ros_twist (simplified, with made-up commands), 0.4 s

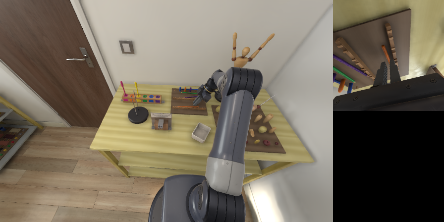R 618 4 48, -7 45 -89, -100 -6 5, 10. Base. Head 4 50. Camera 19 159 662, 64 4 -77, 7 -100 0

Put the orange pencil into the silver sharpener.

twist: {linear: {x: 0.001, y: 0.001, z: -0.023}, angular: {x: 0.00, y: 0.00, z: 0.00}}
gripper: {position: 0.010}
cmd_vel: {linear: {x: 0.000, y: 0.000}, angular: {z: 0.000}}
head: {pan: 0.00, tilt: 0.00}
